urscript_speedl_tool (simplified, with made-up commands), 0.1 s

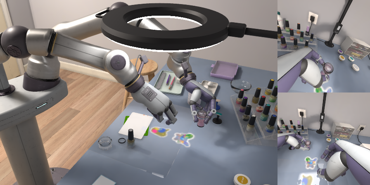R 84 515 678, 25 91 33, 73 5 -68, 33, tips 17 29 137, 25 78 138, 5 78 138, -11 28 71. L 224 556 708, -20 62 -76, -98 -17 13, 0, tips 16 -34 136, 24 -68 137, 5 -32 79, -11 -28 70. Camera 641, 0 53 85, 100 0 0

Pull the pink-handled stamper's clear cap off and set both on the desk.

right: speedl(in_tool([-0.110, 0.058, -0.019, -0.08, -0.05, 0.43]), a=5)
right: rq_move(211)
right: set_thumb([0.000, 0.000, 0.000])
right: set_index([0.000, 0.000, 0.000])
right: set_middle([0.000, 0.000, 0.000])
right: set_ring([0.000, 0.000, 0.000])
left: speedl(in_tool([0.067, -0.198, -0.023, 0.46, 0.09, -0.31]), a=5)
left: rq_move(255)
left: set_thumb([0.000, 0.000, 0.000])
left: set_index([0.000, 0.000, 0.000])
left: set_middle([0.000, 0.000, 0.000])
left: set_ring([0.000, 0.000, 0.000])
